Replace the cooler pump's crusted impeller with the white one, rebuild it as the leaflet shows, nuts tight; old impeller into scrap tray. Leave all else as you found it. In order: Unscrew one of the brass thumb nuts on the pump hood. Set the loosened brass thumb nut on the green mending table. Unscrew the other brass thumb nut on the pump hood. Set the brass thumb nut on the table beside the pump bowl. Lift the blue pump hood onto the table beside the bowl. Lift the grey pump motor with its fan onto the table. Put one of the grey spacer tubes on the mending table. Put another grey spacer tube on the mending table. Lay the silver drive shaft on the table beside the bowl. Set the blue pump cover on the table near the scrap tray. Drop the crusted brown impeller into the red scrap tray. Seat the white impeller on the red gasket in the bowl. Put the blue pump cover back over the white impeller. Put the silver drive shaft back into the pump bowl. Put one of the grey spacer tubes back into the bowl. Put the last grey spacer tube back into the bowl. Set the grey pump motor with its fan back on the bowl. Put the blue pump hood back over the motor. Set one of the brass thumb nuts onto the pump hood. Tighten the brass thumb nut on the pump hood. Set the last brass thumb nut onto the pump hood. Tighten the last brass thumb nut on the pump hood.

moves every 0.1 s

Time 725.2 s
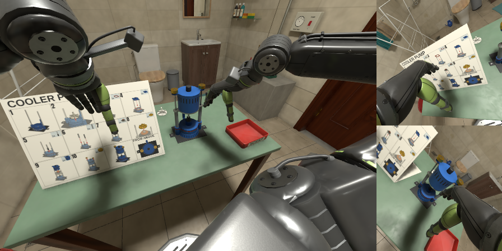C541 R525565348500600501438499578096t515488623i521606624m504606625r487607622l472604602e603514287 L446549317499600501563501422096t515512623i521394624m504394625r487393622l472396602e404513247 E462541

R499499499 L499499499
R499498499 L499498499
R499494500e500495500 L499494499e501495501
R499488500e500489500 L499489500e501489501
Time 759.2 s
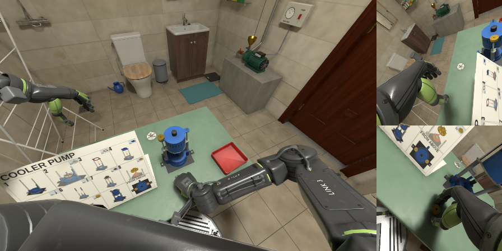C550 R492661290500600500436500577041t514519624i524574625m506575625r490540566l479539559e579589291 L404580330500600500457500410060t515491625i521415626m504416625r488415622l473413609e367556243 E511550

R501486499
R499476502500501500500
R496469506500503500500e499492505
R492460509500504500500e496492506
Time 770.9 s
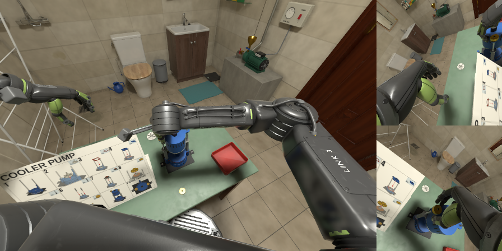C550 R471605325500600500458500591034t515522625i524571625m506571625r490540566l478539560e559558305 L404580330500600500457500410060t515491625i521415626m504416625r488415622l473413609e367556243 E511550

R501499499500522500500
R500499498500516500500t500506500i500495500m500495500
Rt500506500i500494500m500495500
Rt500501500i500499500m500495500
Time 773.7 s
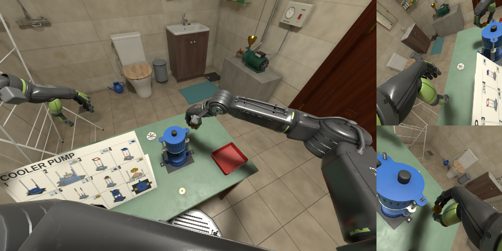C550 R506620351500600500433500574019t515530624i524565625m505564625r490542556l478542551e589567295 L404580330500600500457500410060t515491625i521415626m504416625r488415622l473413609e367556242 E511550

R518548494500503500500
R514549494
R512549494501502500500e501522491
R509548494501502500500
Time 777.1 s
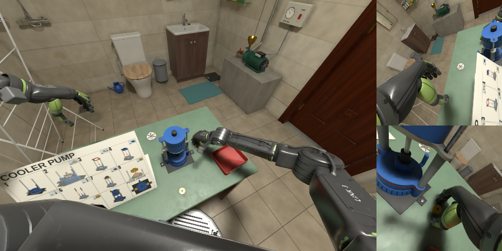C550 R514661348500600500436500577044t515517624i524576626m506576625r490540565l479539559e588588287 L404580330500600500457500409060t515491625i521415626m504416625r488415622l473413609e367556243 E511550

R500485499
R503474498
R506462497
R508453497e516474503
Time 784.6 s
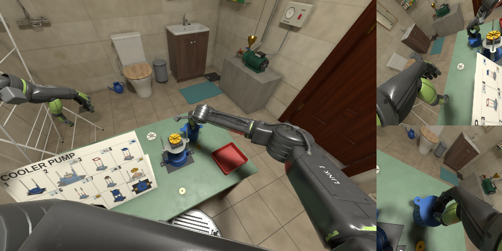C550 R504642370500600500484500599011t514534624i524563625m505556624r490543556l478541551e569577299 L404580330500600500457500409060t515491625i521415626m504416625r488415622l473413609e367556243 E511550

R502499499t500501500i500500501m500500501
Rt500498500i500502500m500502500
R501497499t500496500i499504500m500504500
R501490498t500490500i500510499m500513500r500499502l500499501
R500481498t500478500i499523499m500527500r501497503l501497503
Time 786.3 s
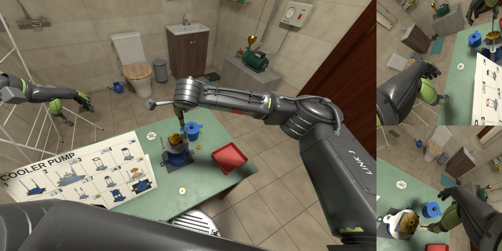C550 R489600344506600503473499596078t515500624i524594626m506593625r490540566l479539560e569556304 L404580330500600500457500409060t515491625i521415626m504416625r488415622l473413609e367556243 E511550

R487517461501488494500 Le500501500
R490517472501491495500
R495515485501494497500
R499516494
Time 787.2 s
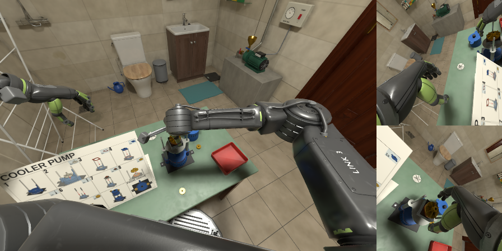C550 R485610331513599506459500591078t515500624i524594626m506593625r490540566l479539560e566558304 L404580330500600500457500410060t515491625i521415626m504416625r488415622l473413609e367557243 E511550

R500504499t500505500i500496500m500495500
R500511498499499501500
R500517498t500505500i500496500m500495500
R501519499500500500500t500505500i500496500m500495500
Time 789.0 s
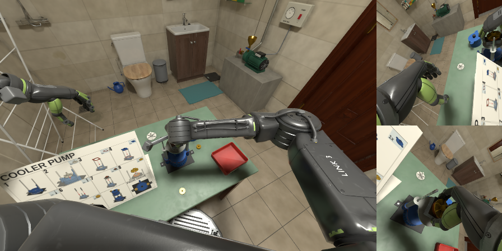C550 R484621331513599505458501591047t515516624i523579625m506579625r490540562l479540556e566565303 L404580330500600500457500409060t515491625i521415626m504416625r488415622l473413609e367557243 E511550

R501497499r500500497l500500498
R501495499
R501489499r500501497l500500498
R501480499
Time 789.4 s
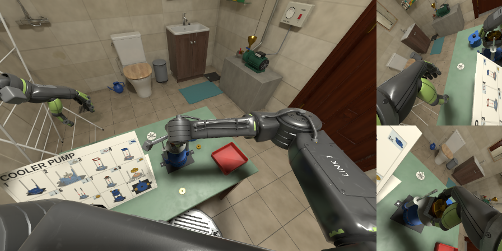C550 R484620331513599505458501591047t515516624i524579625m506579625r490540559l479540554e566564303 L404580330500600500457500409060t515491625i521415626m504416625r488415622l473413609e367557242 E511550

R500469498
R500458498r500501498l500501498
R500452498e498473503
R501453498e499473502
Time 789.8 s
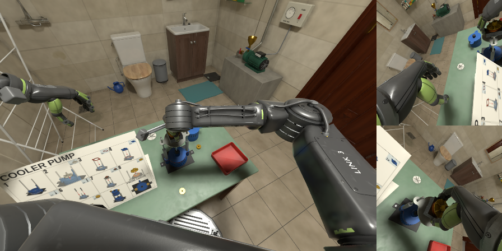C550 R484604331512599505458500591047t516516625i524579625m506579625r490542557l478541551e566556304 L404580330500600500457500410060t515491625i521415626m504416625r488415622l473413609e367557242 E511550

R502463497r499501499l500501499e499479501 Le500497500
R504474494e500485500
R510485483e505493499
R515491473e511497498
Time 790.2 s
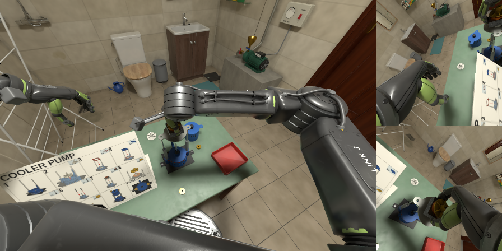C550 R486593328512599505458500591047t516516625i524579625m506579625r490542556l478542551e568550304 L404580330500600500457500409060t515491625i521415626m504416625r488415622l473413609e367556242 E511550

R521505466500503500500e513503498
R524517465500507500500e511508497
R524530470500510499500e508516498
R523537476500512499500e507523498
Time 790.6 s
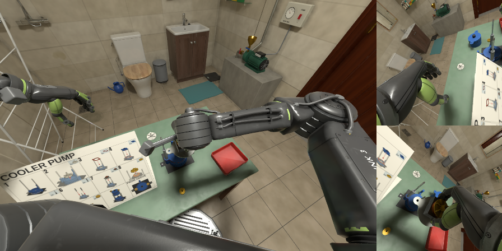C550 R495601315513599505466500594047t516516625i524579625m506579625r490542556l478542551e574554303 L404580330500600500457500409060t515491625i521415626m504416625r488415622l473413609e367556243 E511550

R521543481500513500500e504527497
R520544485500513500500
R520546487500513499500
R519546488500512500500
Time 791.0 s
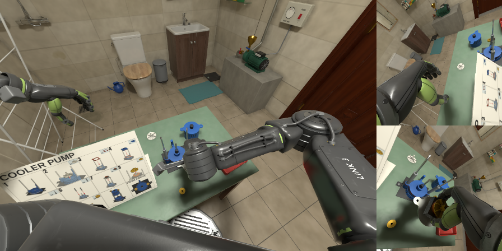C550 R504620308514599502485500599047t516516625i524579625m506579625r490542556l478542551e576566300 L404579330500600500457500409060t515491625i521415626m504416625r488415622l473413609e367556243 E511550

R518547489500512500500e503531490
R516547490500513500500e501530490
R514545492500512500500e499527490
R511542493500511500500
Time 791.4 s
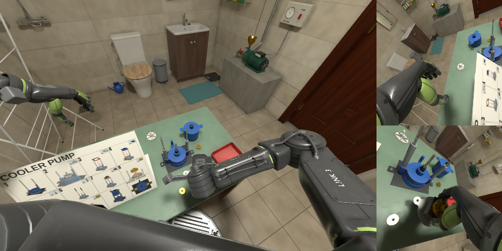C550 R511642304514599499503500600047t516516625i524579625m506579625r490542556l478542551e577580296 L404580330500600500457500410060t515491625i521415626m504416625r488415622l473413609e367556243 E511550

R506532496500507500500
R502524497
R501515499
R500509499
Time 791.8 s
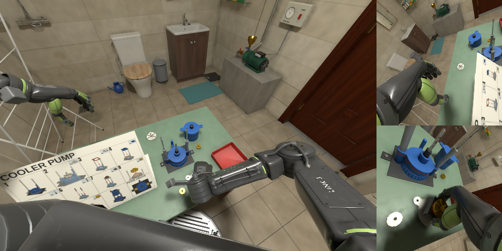C550 R512655303514599498509501600047t516516625i524579625m506579625r490542556l478542551e577588293 L404580330500600500457500409060t515491625i521415626m504416625r488415622l473413609e367556243 E511550

hold
R500499498
hold
hold
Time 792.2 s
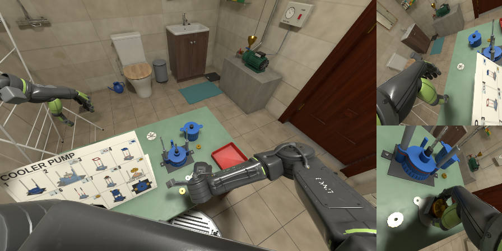C550 R512656303513599498509501600047t515516624i524579625m506579625r490542556l478542551e577588292 L404580330500600500457500409060t515491625i521415626m504416625r488415622l473413609e367556243 E511550

R501500499t502533491i499483497m500483496
R501499499t500511498i500494499m500494499
Rt500499500i500501500m500501500
R501497499t500497500i500503500m500503500
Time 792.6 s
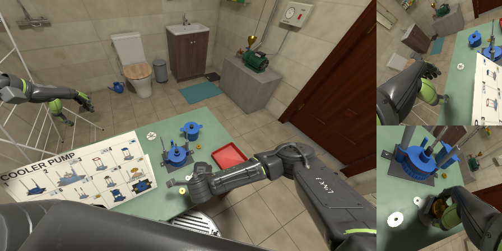C550 R512656303513599498509501600050t515515624i524580625m507580625r490542556l478542551e577588292 L404580330500600500457500410060t515491625i521415626m504416625r488415622l473413609e367556243 E511550

R501489499t500495500i500505500m500505500e499493504
R501481499t500487500i500512500m500512500r500500503l500498504e499489506
R500476501t500491500i500509500m500509500r500499504l500499503
R500474505t500495500i500502500m500502500r500498507l501498506
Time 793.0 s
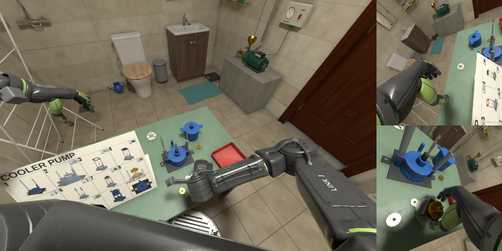C550 R512649303513599498509500600071t515504625i524590625m507590625r490542558l478540553e577585294 L404580330500600500457500410060t515491625i521415626m504416625r488415622l473413609e367556243 E511550

R500469515501499503500t500501500r500500504
R499466525501497508500r500500504l500500503
R500466535501495513500r500500502l500500502e527472499
R500468540502494516500t500501500r500500502e532475494
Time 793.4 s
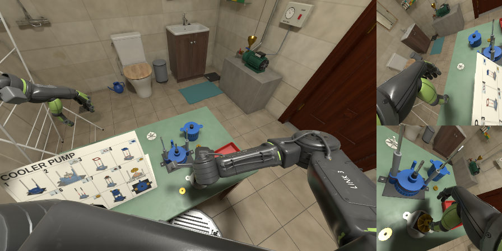C550 R511636314503600500505500600068t515505625i524588625m507588626r490541564l478540557e585575295 L404580330500600500457500410060t515491625i521415626m504416625r488415622l473413609e367556243 E511550

R497472543503494517500r500500502e528481492
R492475543503494518500l501500501
R483478537502494517500r500499501
R476481527502494515500r500499501
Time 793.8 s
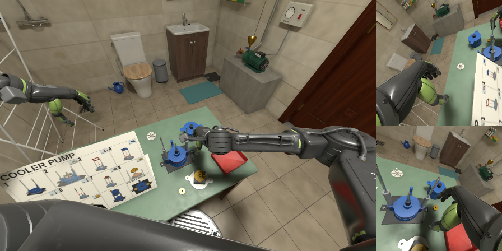C550 R506625332478598502496497600067t515506625i524588625m507588626r490541566l479539559e593570292 L404580330500600500457500410060t515491625i521415626m504416625r488415622l473413609e367556243 E511550

R476486516502495512500l500500501
R482492507502497509500
R490501501501499505500e496505501
R497508499e497505500
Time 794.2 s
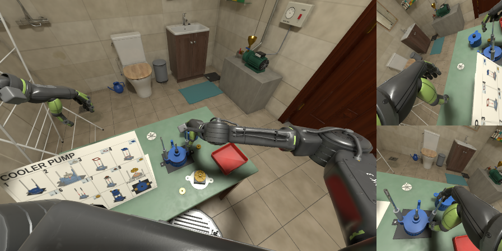C550 R498622337466594502492495600067t515506625i524588625m507588626r490540566l479539560e592571293 L404580330500600500457500409060t515491625i521415626m504416625r488415622l473413609e367556242 E511550

R500507499e498504500
Re499502500
hold
hold
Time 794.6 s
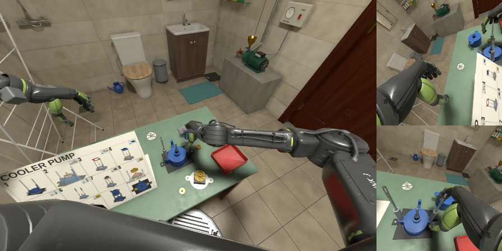C550 R497624337466594502492494600067t515506625i524588625m507588626r490540566l479539560e591572293 L404580330500600500457500410060t515491625i521415626m504416625r488415622l473413609e367556243 E511550

R501508499501500501500t500504500i500495500m500495500
R501515500
R502518500t500504500i500495500m500495500
R501516499t500504500i500495500m500495500
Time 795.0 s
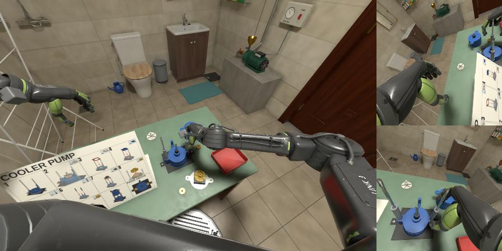C550 R498629337465594503492494599059t515509625i524583625m507583626r490540566l479539560e591576291 L404580330500600500457500409060t515491625i521415626m504416625r488415622l473413609e367556243 E511550

R500510499t500504500i500495500m500495500
Rt500504500i500495500m500495500
R501499499t500504500i500495500m500494500
Rt500504500i500495500m500494500
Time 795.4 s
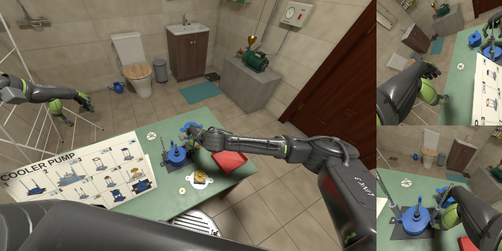C550 R498632337465594503492494599048t515514625i524577626m507577626r490540566l479539560e591578291 L404580330500600500457500410060t515491625i521415626m504416625r488415622l473413609e367556243 E511550

Rt500504500i500495500m500494500
Rt500504500i500494500m500494500
Rt500505500i500494500m500494500
Rt500505500i500494500m500494500
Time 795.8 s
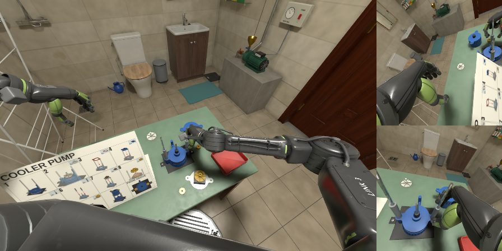C550 R498632337465594503492494599036t515519625i524570626m507569626r490540566l479539560e591578291 L404580330500600500457500409060t515491625i521415626m504416625r488415622l473413609e367556243 E511550

Rt500505500i500494500m500494500
Rt499505500i500494500m500494500
Rt499505500i500494500m500494500
Rt500506500i500494500m500494500
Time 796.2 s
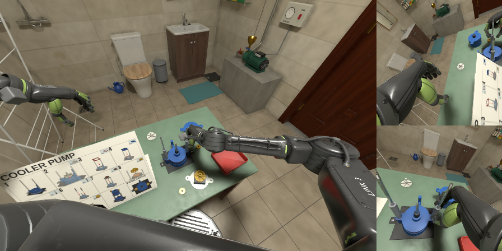C550 R498632337465594503492494599022t515524625i524563626m507562626r490540566l479539560e591578291 L404580330500600500457500409060t515491625i521415626m504416625r488415622l473413609e367556243 E511550

Rt500506500i500494500m500494500
Rt500506500i499494500m500494500
Rt500506500i499498500m500499500
Rt500506500m500500499
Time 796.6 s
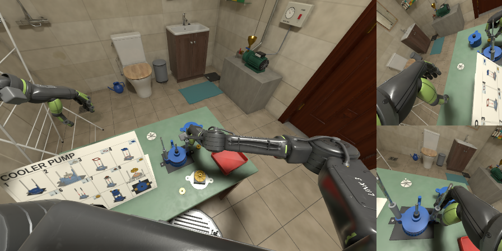C550 R498632337465594503492494599011t515532625i524558626m507557626r490540566l479539560e591578291 L404580330500600500457500410060t515491625i521415626m504416625r488415622l473413609e367556242 E511550

Rt500506500i500500499
Rt500504499i500495499m500495499
Rt501508497i499491497m499492497r500500498l500500498
Rt501512495i498489497m499489496r500500497l501500497
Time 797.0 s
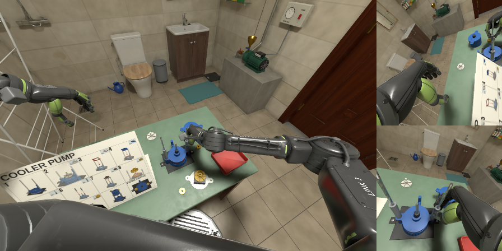C550 R498632337465594503492494599008t515534625i525558626m507557626r490540566l478539559e591578291 L404580330500600500457500410060t515491625i521415626m504416625r488415622l473413609e367556242 E511550

Rt501514495
Rr500500497l501501497
Rr500500497
Rt502514496l500500498
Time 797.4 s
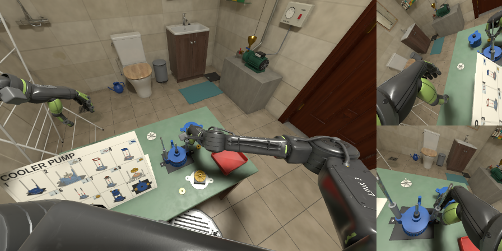C550 R498632337465594503492493599007t514534624i524556626m506556626r490540561l479540555e591578291 L404580330500600500457500410060t515491625i521415626m504416625r488415622l473413609e367556242 E511550

Rr500500497l500500498
hold
Rr500501497l500501498
R501498498
R501496498r500501498l500501498
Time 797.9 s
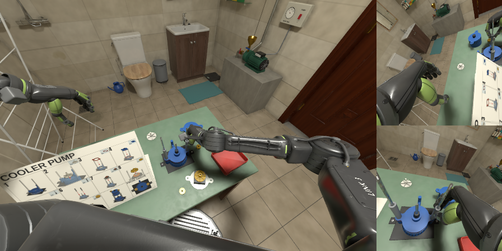C550 R498632337465594503492494599007t514535624i524556626m506556626r490541558l478541553e591578291 L404580330500600500457500410060t515491625i521415626m504416625r488415622l473413609e367556242 E511550

R501489498e500491504
R501480498500500499500
R500468498500500497500t503513495r500501499
R500457498500500494500
